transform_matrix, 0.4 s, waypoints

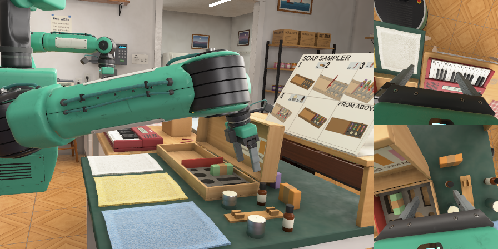R 663 -161 113, 30 -1 -95, -6 -100 -1, 89. L 339 468 239, 0 0 -100, 0 100 0, 110. Base. Camera 153 -957 379, 36 92 -17, 93 -36 5
right matrix: 0.951 -0.062 0.303 0.663 -0.062 -0.998 -0.011 -0.161 0.303 -0.009 -0.953 0.113; gripper: 0.089
left matrix: -1.000 0.000 -0.001 0.339 0.000 1.000 -0.002 0.468 0.001 -0.002 -1.000 0.239; gripper: 0.110
base: 0.000 0.000 0.000

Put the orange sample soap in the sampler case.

right matrix: 0.947 -0.104 0.304 0.686 -0.099 -0.995 -0.030 -0.222 0.305 -0.001 -0.952 0.108; gripper: 0.095
left matrix: -1.000 0.000 -0.001 0.340 0.000 1.000 0.000 0.468 0.001 0.000 -1.000 0.239
